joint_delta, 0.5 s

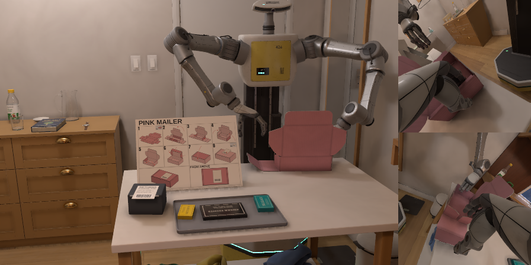R joints 89 67 -129 113 12 10 59, 538 -179 151, 2 10 -100, 24 97 10, 84, tips 10 1 134, 25 101 135, 6 101 136, -11 102 131. L joints 80 47 -127 80 -10 38 58, 571 165 49, 0 0 -100, 32 95 0, 27, tips 15 -29 134, 25 -73 136, 7 -72 135, -11 -45 81. Torso joints 804. Base. Camera 2360 -525 633, -97 6 -25, 6 100 -2

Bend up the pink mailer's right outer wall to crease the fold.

R499500500500500500499499t501501500i500499500m500500500r500499500 L564524494579520419619501t500500500i500500500m500500500r501502491 B500500500
